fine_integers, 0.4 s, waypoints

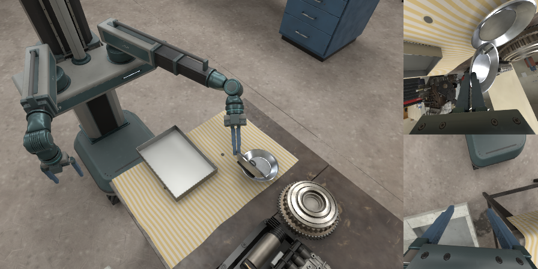R 433 -308 754, 0 1 -100, 34 94 0, 80. L 806 219 867, 69 -51 -52, 67 71 19, 3. Camera 1132 -227 1673, -46 39 -79, 63 77 1
43271,-30785,75397,-5409,-30892,-81,8000,80562,21924,86734,8940,19327,-2402,327

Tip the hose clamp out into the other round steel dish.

43254,-30845,75385,-5411,-30891,-92,8000,80451,22637,87291,8590,19311,-3374,0
